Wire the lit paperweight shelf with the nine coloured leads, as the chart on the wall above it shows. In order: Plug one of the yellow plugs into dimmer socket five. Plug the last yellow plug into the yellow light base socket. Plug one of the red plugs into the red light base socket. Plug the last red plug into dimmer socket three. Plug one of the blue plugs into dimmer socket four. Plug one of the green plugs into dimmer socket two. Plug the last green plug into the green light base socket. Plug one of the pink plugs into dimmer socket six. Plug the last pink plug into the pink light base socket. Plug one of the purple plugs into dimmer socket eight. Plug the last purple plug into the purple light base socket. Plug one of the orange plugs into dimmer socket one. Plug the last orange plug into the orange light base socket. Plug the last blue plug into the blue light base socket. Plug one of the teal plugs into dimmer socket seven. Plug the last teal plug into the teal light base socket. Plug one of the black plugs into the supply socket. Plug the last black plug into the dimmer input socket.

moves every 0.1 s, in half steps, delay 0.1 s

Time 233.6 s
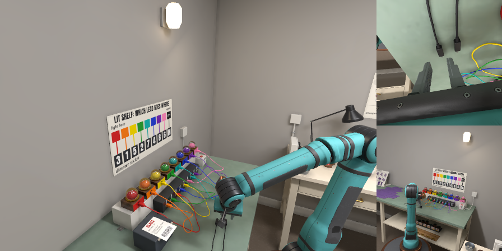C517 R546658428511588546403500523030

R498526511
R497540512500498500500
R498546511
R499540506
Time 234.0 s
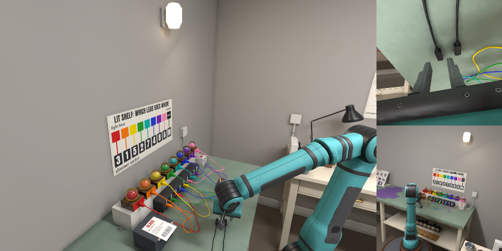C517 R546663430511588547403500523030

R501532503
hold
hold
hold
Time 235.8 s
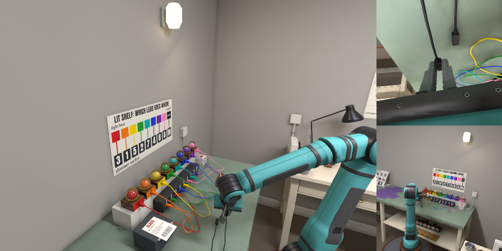C517 R547654434509588546402500519012

R555440608502472501500
R560466615503472499500
R558486614504472500500
R553494607504472500500
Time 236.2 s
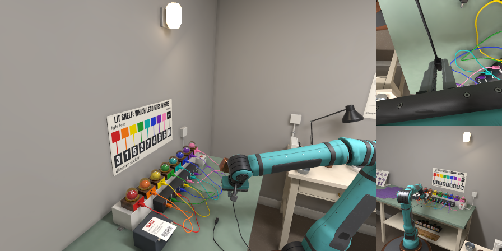C517 R557645454501589547400500501012

R550498600504472500500
R546498595504472500500
R542496595504474500500
R539494593503474499500
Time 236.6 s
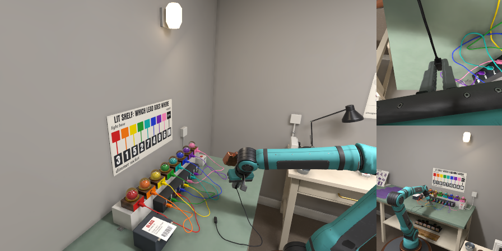C517 R565645470493588547401500485012

R536494593503474499500
R533494594502472501500
R532494596502472501500
R530492599502470501500
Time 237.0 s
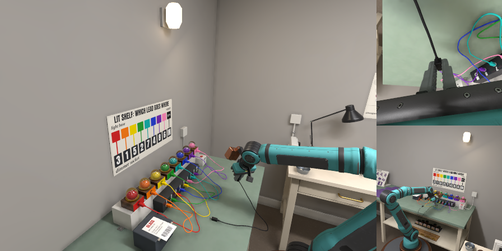C517 R569644484487588545404500472012

R531492602504470500500
R530492606504468500500
R533492613503468499500
R534490623503466499500
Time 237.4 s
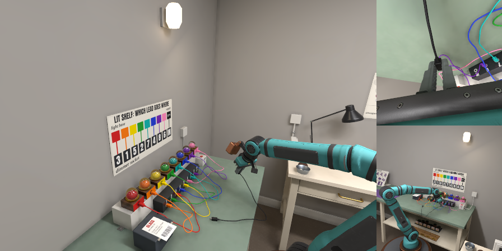C517 R575642502477588542412500453012

R537490632503462499500
R539490640502460501500
R537490648502460501500
R526492654502460501500
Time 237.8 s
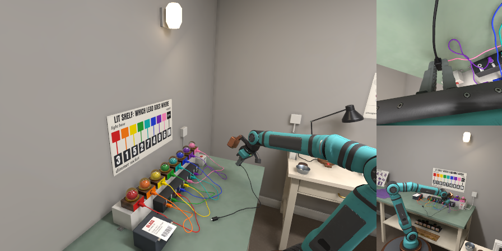C517 R580641522469587537422500437012

R509500655503460499500
R485510649503462499500
R457520640502464501500
R430532626502468501500
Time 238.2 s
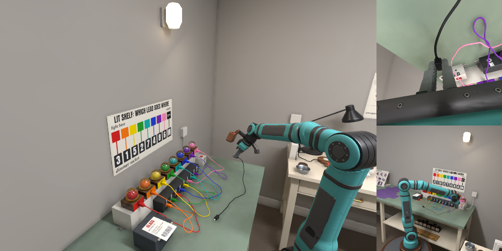C517 R580642547462587530439500421012

R409542611502470501500
R390550592502474501500
R380554571502480501500
R375556549
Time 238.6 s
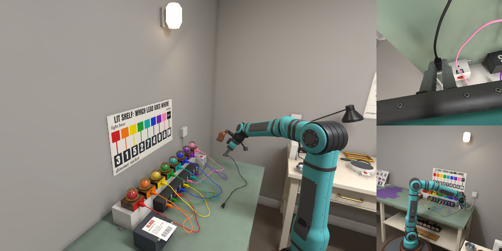C517 R563650567457587523454500411012

R380554522502494501500
R399546488
R421538467
R447530464
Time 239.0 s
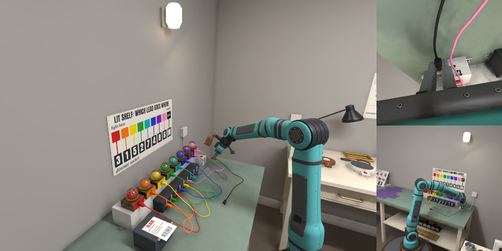C517 R546658570456587522457501410012

R467524474
R482516487499500502500
hold
hold
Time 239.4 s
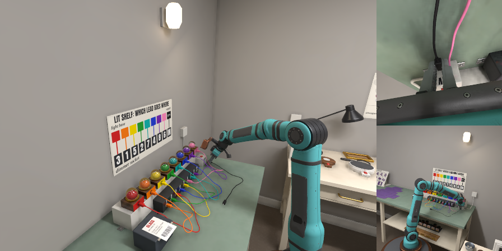C517 R541663566456587522457500410012

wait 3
R499496497
hold
hold
R493496500
R486498503
R482498505
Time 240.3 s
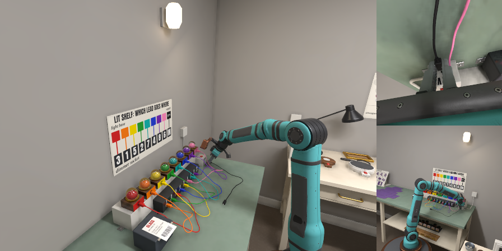C517 R540662566455587522456500410012

R482498505
R482496505
R482496505
R481496507
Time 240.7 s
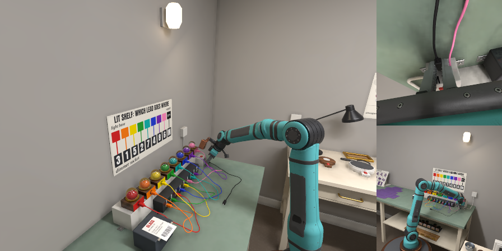C517 R537663567456587521456500410012

R481496507
R481496507
hold
hold
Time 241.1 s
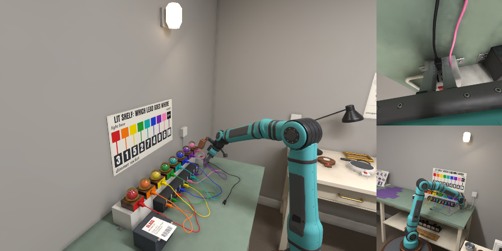C517 R536663568457588521457500410012

R496494500502500504510
R499492497502500504511
hold
R506490494
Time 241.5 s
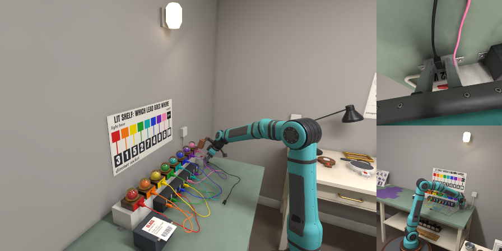C517 R535662568456587521457500410023

R513474491
R521452482502498501500
R530432453502488501500
R535422418500474500507
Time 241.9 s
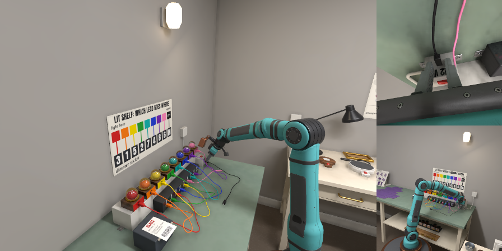C517 R538656565455587521458500409023

R535436380500458500500
R529458353500444500500
R523480335498432499500
R517492329498424499500
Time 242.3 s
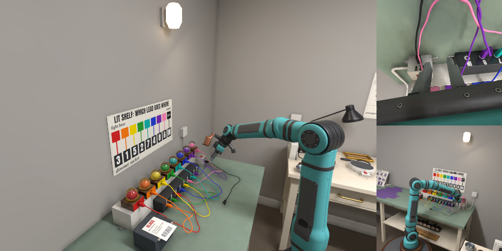C517 R543648544451587508485501401030

R517498326498420499500
R517500326498416499500
R518500325498416499500
R519498327498416499500
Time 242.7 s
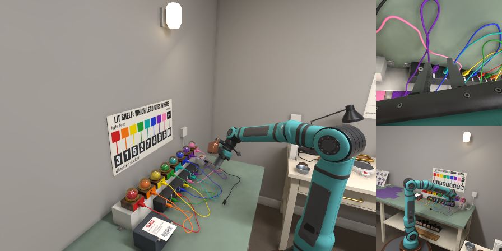C517 R546648516453587486531501405030

R520498326498418499500
R520500326498422499500
R519502330498428499500
R518510339497438498500
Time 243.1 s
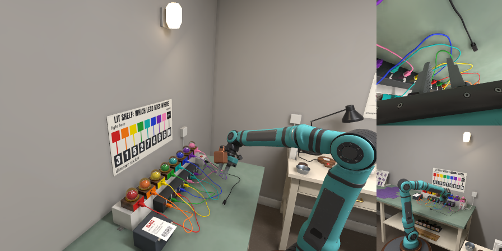C517 R548648491462588470565502424030

R515524363497452498500
R513538393498466499500
R509544433
R506542464
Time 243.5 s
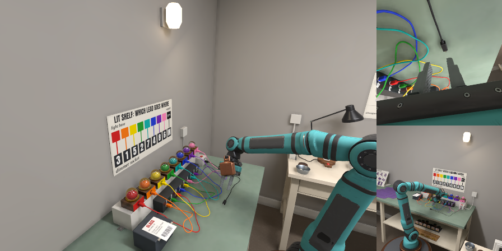C517 R551653468473588461583501445030

R502528485
R501514494498498499500
R501504498
hold
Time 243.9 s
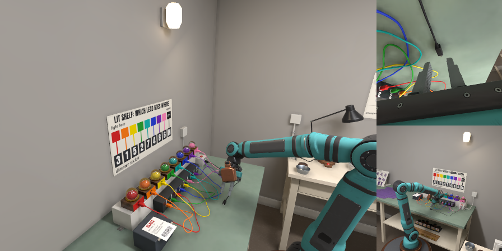C517 R551657467474588460584500446030

hold
hold
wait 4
R501514494500498500500
R499528490503494499500
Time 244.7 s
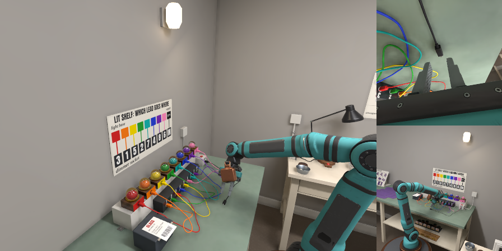C517 R551658466474588459584500446030

R499544487503492499500
R499548487
R500542493500496500500
R500530496
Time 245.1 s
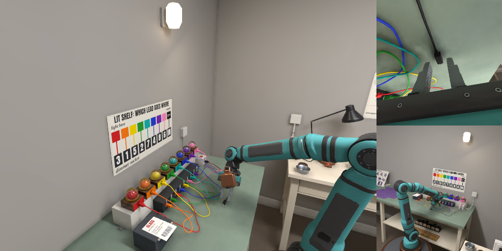C517 R550665465476588459586500449030

R501518498
hold
hold
R501498498500500500470
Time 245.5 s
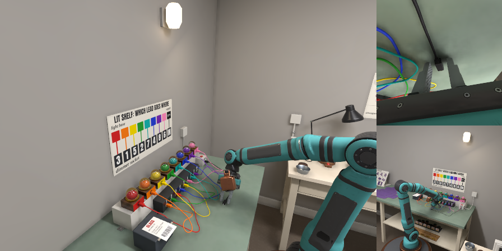C517 R550668465476588459587500450030

hold
hold
hold
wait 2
R502478501
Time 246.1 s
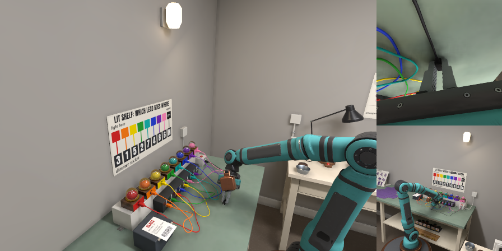C517 R550668465476588459587500450012

R501454503500502500500
R502418508500510500500
R503392514500522500500
R503378537500536500500
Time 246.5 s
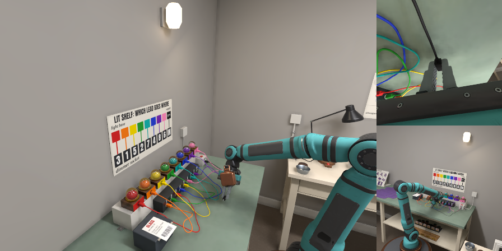C517 R550657466474588460584500446012

R506382563500548500500
R506408596499558502500
R509436621501564503500
R509464640502570501500
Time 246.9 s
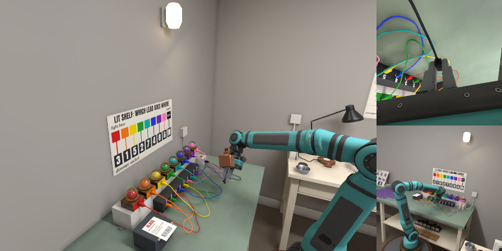C517 R551641479463588469564500423012

R509478647502576501500
R504488651502578501500
R495494651502580501500
R475500645502578501500
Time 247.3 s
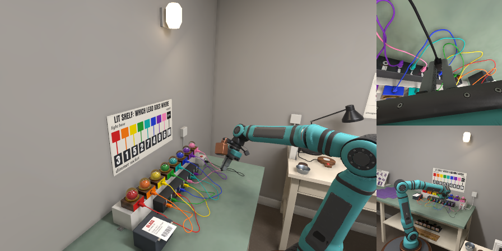C517 R552638501454587484531500405012

R451508635502578501500
R428530615502574501500
R411552593503570502500
R409578570503560502500
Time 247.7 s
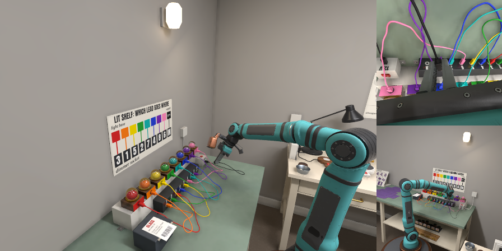C517 R544641522452588505488499401012

R415590553503552502500
R432592537503538502500
R445582527502528501500
R461564518
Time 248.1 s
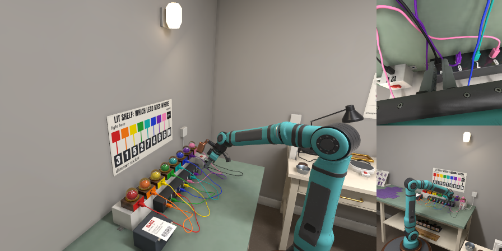C517 R529656532456587520459500409012

R472546511
R485528505
hold
hold
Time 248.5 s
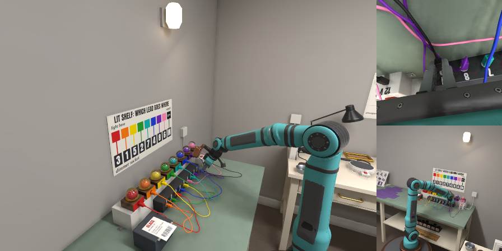C517 R526663534456587521457500410012

hold
hold
R493498500
R485498502
R481498504
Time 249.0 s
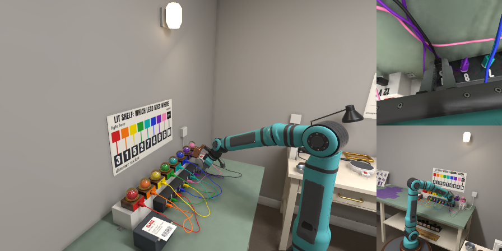C517 R525663534456587521457500410012

R482500505
R484498507
R483496508
R481496507
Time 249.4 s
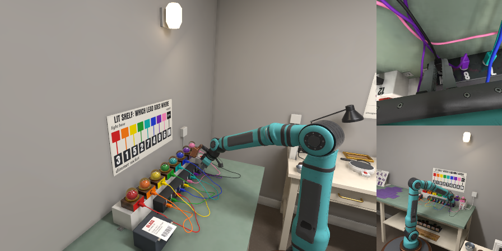C517 R522663535456587521457500410012

R480498509
R484498507
hold
hold
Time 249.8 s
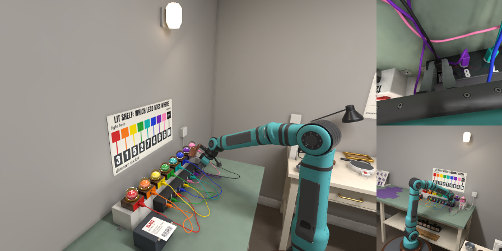C517 R520663536457588521457500410012

R497498501502500501510
R503496499502500501511
hold
R507492497
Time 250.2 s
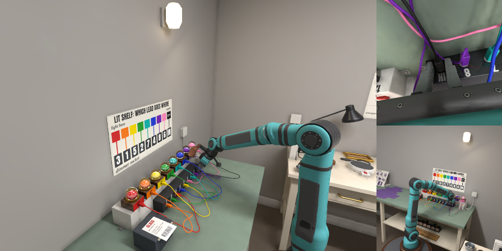C517 R520663536457588521457500410023

R513474494
R520452487
R534416476
R545388462500500500507
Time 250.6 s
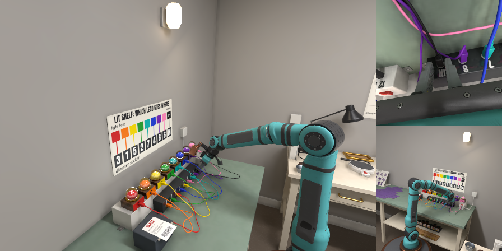C517 R523656535456587521457500410023

R555368450
R560362438
R560362431
R557366432
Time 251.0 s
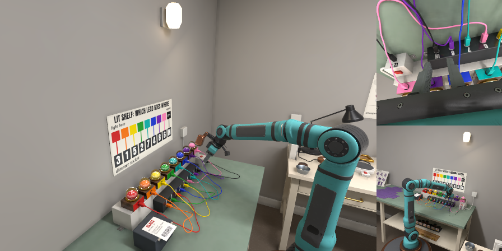C517 R532635526456587521457500410030

R550380439500500500500
R540396452
R526420467
R514442481
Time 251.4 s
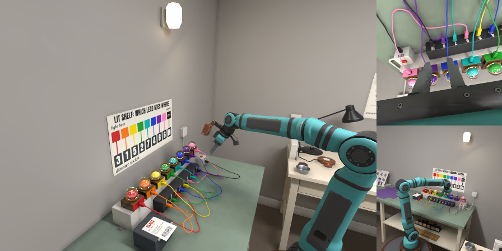C517 R539617517456587521457501410030

R507464493
hold
hold
R501496498
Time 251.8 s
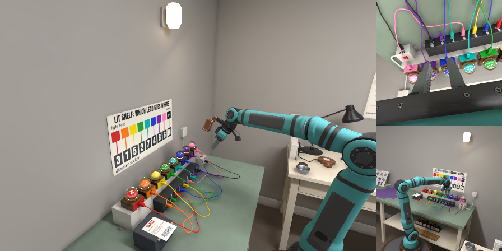C517 R540612516456587521457500410030

hold
hold
hold
hold
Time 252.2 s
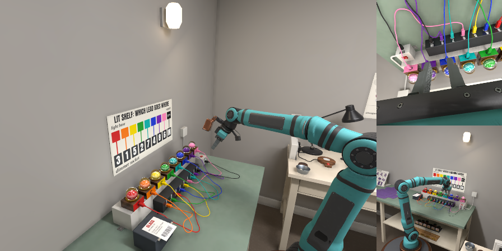C517 R540612516456587521457500410030

hold
hold
hold
hold
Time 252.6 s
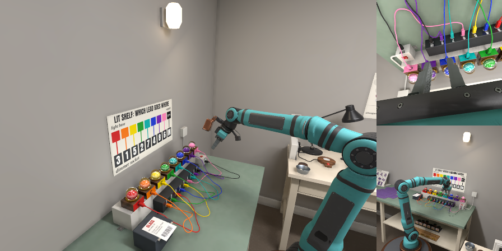C517 R540612516456587521457500410030

done
